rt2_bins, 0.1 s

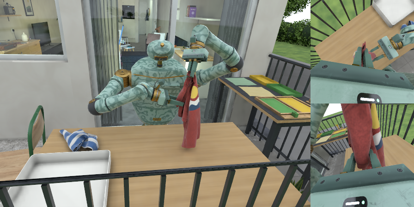R 469 93 1046, 1 96 -26, 100 -1 0, 38. L 506 119 1205, 50 -24 -83, -65 -74 -18, 7. Base. Camera 1360 -95 1461, -90 6 -43, 4 100 4

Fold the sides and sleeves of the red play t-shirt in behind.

0 128 127 127 128 128 128 190 128 128 128 128 128 128 238 128 128 128
